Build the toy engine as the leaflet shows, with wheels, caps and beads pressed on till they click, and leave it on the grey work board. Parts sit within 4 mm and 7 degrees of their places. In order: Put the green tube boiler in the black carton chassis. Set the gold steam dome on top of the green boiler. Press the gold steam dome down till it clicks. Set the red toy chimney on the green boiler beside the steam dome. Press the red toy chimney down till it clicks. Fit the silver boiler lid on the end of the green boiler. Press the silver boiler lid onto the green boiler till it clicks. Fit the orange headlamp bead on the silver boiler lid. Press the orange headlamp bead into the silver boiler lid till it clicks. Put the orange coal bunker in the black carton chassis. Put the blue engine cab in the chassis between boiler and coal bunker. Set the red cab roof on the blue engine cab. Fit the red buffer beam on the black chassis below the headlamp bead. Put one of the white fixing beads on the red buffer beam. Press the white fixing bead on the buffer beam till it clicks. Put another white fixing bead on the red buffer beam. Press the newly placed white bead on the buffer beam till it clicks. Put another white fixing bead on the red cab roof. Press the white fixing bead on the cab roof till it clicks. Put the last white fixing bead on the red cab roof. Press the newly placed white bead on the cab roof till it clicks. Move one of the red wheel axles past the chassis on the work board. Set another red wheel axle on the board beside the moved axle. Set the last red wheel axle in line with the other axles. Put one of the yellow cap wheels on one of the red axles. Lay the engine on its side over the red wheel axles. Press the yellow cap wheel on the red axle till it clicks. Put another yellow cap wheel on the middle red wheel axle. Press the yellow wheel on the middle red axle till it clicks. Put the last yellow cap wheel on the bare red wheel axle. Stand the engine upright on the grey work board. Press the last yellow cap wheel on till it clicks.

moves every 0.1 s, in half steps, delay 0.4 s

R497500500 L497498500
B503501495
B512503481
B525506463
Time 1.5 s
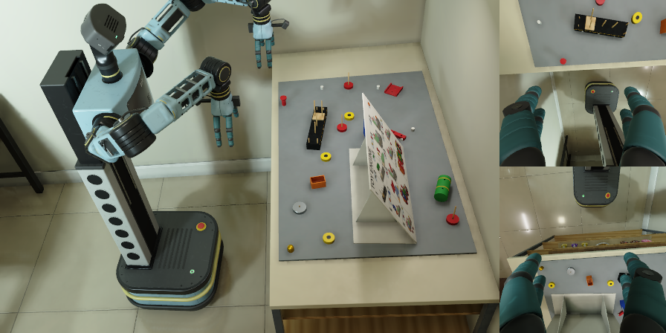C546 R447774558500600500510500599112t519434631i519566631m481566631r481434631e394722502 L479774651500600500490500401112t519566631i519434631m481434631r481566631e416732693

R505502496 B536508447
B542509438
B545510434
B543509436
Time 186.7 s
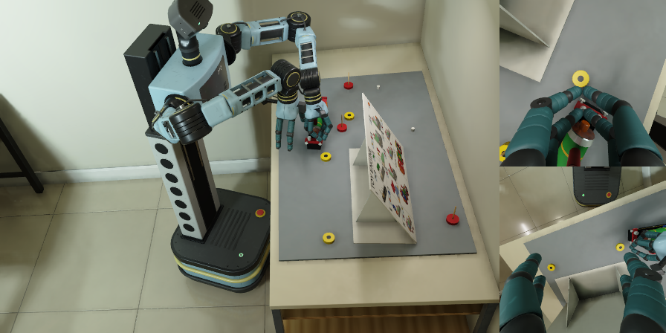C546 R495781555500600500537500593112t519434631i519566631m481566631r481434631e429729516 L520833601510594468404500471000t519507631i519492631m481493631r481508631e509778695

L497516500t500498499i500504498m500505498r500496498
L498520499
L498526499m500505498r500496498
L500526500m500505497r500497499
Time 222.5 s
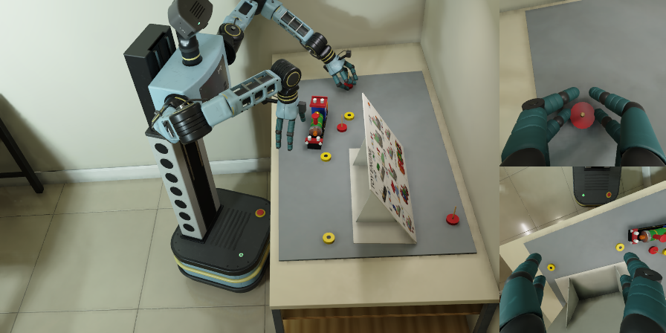C546 R496781555500600500537500593112t519434631i519566631m481566631r481434631e430729516 L560846689560576478465500406012t519516628i519488628m481475631r481524631e469769738

L485422376494542518500
L480444360495542516500
L476460352496540515500
L472476351497536510500
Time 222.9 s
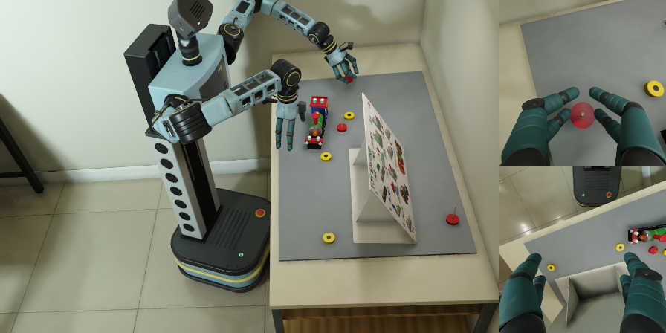C546 R495781555500600500537500593112t519434631i519566631m481566631r481434631e430729516 L560833685554579471456497410012t519516628i519488628m481475631r481524631e467767738

L468486349498534509500e582522447
L464494348498534506500
L461498348498534506500
L457504350499534504500
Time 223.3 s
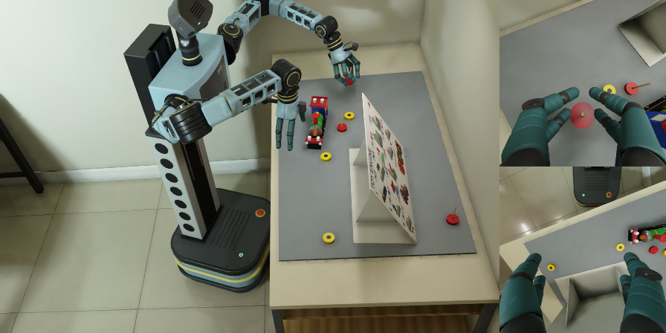C546 R496781555500600500537500593112t519434631i519566631m481566631r481434631e430729516 L557823664537583459438489422012t519516628i519488628m481475631r481524631e477771734

L454510351499532504500
L450514353499532502500
L448516353499532502500
L442520357500532500500
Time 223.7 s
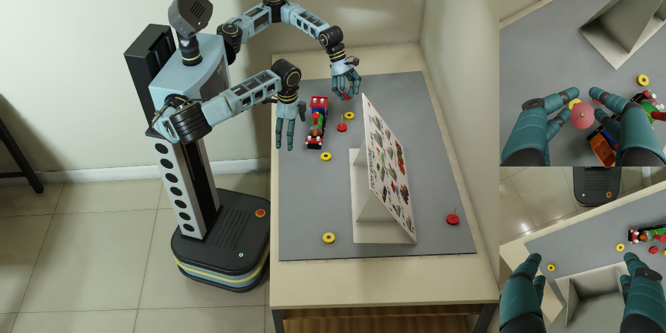C546 R496781555500600500537500593112t519434631i519566631m481566631r481434631e430729516 L552822639525584452425486436012t519516628i519488628m481475631r481524631e490774725

L437524358498532499500e550516397
L432526361497532498500e541518396
L426528365498532496500
L419532372496532495500
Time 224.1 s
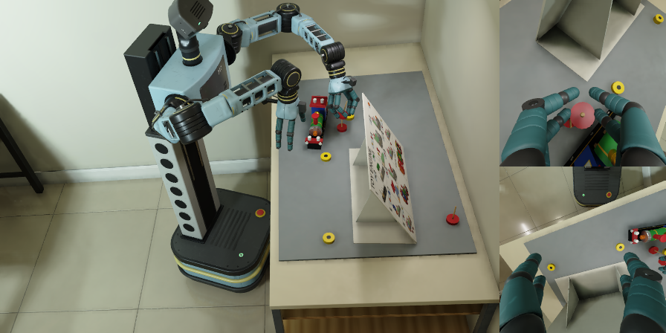C546 R496781555500600500537500593112t519434631i519566631m481566631r481434631e429729516 L545824615514585448414484451012t519516628i519488628m481475631r481524631e501778711

L414534378495532494500
L407536388493532492500
L402536397493532490500
L396538409490530487500
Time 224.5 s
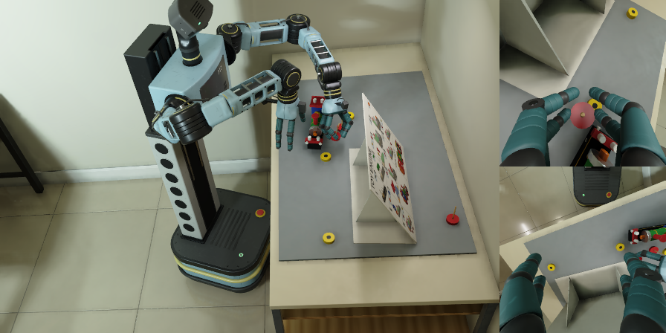C546 R495781555500600500537500593112t519434631i519566631m481566631r481434631e429729516 L534828591505584447407484467012t519516628i519488628m481475631r481524631e509781694

L392536421486528485500
L396532442485524484500
L407528460485518484500
L428528479487512488500
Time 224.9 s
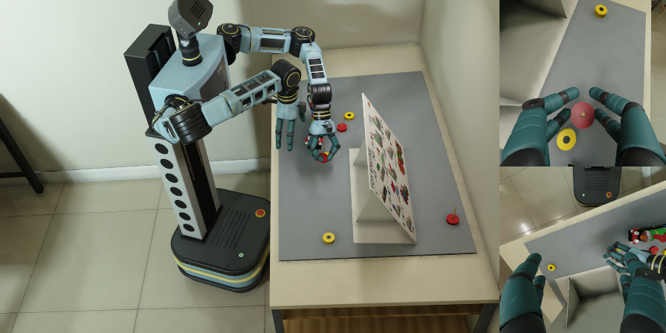C546 R495781555500600500537500593112t519434631i519566631m481566631r481434631e429729516 L520834572498583445402488485012t519516628i519488628m481475631r481524631e511786678

L450530490487508490500
L471534498
L486532502
L496524502
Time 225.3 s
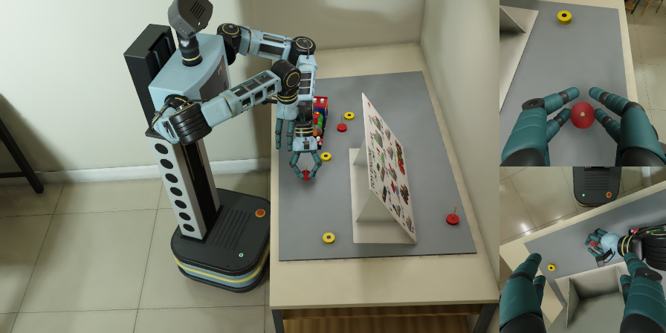C546 R495781555500600500537500593112t519434631i519566631m481566631r481434631e429729516 L503839560497580439400496500012t519516628i519488628m481475631r481524631e510790670

L499514502
L499506502
hold
hold
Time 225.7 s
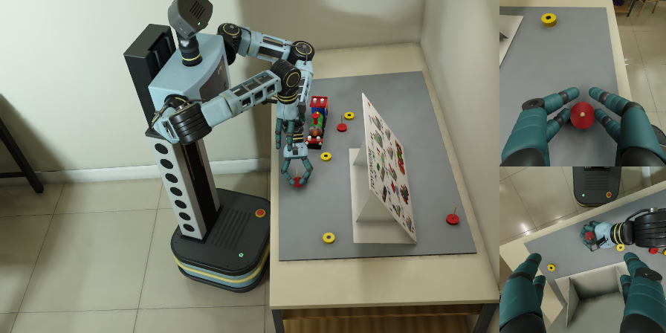C546 R495781555500600500537500593112t519434631i519566631m481566631r481434631e429729516 L497844559498576435400500503012t519516628i519488628m481475631r481524631e508794670

Li500499500
Lt500504501i500494502m500508498r500493498
Lt500511502i500486503m500499500r500501500
Lt500515502i500482503m500493500r500507500
Lt500512502m500493500r500507500
Lm500493500r500507500
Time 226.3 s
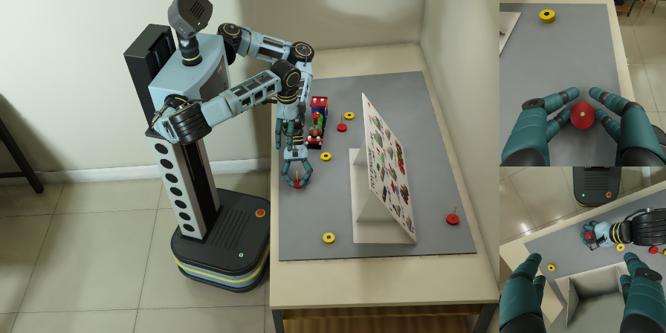C546 R495781555500600500537500593112t519434631i519566631m481566631r481434631e429729516 L497846559498576435400500503012t519516628i519488628m481476631r481524631e508795670

Lm500494500r500506500
Lm500495500
Lr500504501
hold
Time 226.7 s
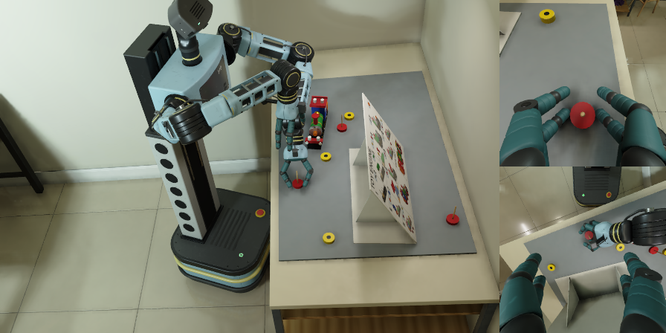C546 R495781555500600500537500593112t519434631i519566631m481566631r481434631e429729516 L497846559498576435400500503041t519529631i519473631m481472631r481528631e508795670

Lr500502501
Lm500501501
hold
Lm500503500r500501500
hold
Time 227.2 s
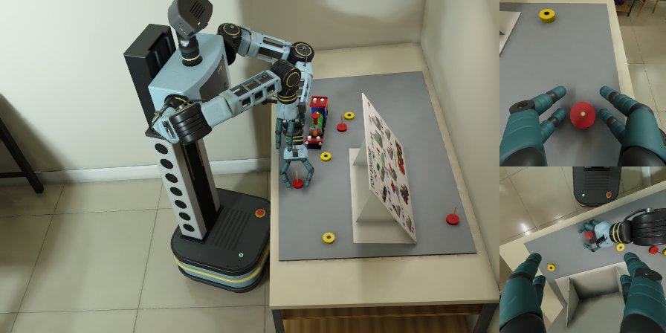C546 R495781555500600500537500593112t519434631i519566631m481566631r481434631e429729516 L497846559498576435400500503046t519531631i519469631m481466631r481533631e508795670

L499496502
L499488502m500503500r500500501
L498470506500502500500m500502500
L496452515497506500500m500501500r500498500
L492436537498508503500m500499500
L486426562498510503500
L481420588502506504500
L480420607508502503500e506446592
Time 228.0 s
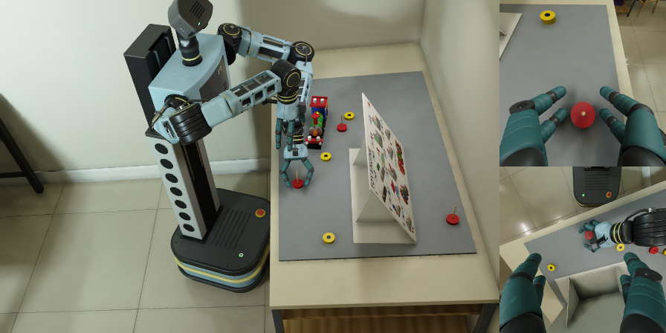C546 R495781555500600500537500593112t519434631i519566631m481566631r481434631e429729516 L497845559498576435400500504046t519531631i519469631m481469631r481533632e508795670

L482420617510494503500
L486420622516488502500
L493422620519484502500
L501422616522482501500
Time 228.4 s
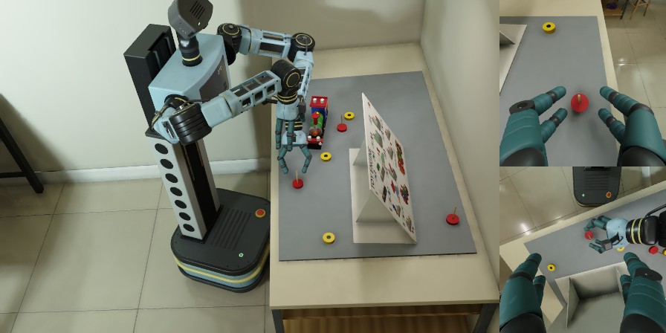C546 R495781555500600500537500593112t519434631i519566631m481566631r481434631e429729516 L495834567494576435400499508046t519531631i519469631m481469631r481532631e510789679

L509424612523480502500
L518424609526478502500
L528424606526476502500
L538424603528474503500
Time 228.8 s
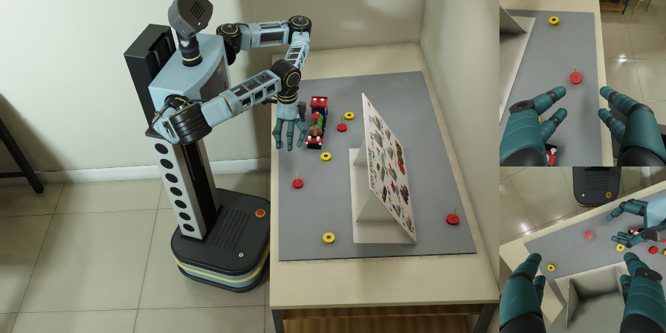C546 R495781555500600500537500593112t519434631i519566631m481566631r481434631e429729516 L493821586497580440400498502046t519531631i519469631m481468631r481532631e509780695

L546424599529474502500
L552424597530476503500
L556428589530478503500e482462524
L554436581528480503500
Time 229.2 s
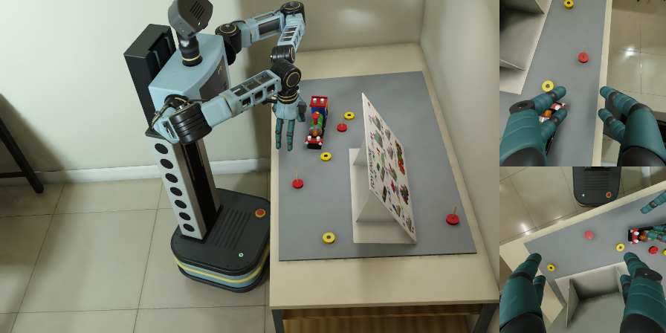C546 R495781555500600500537500593112t519434631i519566631m481566631r481434631e429729516 L496809604503587450401497490046t519532631i519469631m481468631r481532631e505772707

L545448564522484504500
L532464544516488502500
L519478524
hold
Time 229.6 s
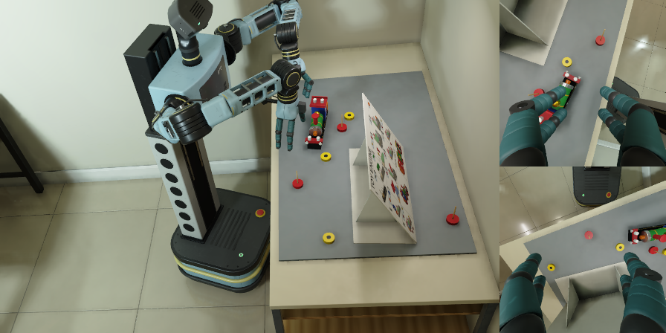C546 R495781555500600500537500593112t519434631i519566631m481566631r481434631e429729516 L504797621507593464403498476046t519531631i519469631m481468631r481532631e500766714

L502496504
hold
hold
hold
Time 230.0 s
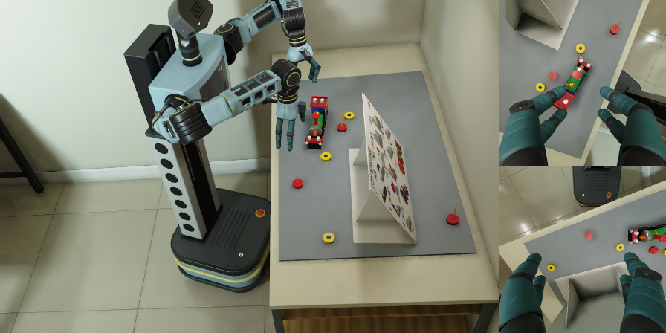C546 R495781555500600500537500593112t519434631i519566631m481566631r481434631e429729516 L511790629508596474405499469046t519531631i519469631m481468631r481532631e499762715

hold
B501496505
B503485516
B506470532
B509456547
B511446557
